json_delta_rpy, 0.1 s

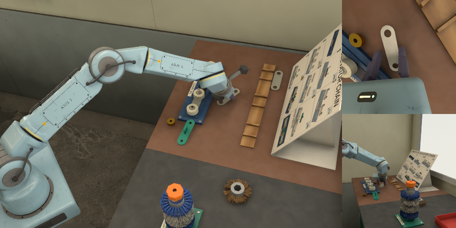R 814 -45 22, 48 9 -87, 20 -98 0, 39. Base. Camera 245 -832 1056, 26 61 -75, 87 -49 -10

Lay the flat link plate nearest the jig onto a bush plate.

{"arm": {"position": {"x": 0.1, "y": 0.2, "z": -1.6}}}
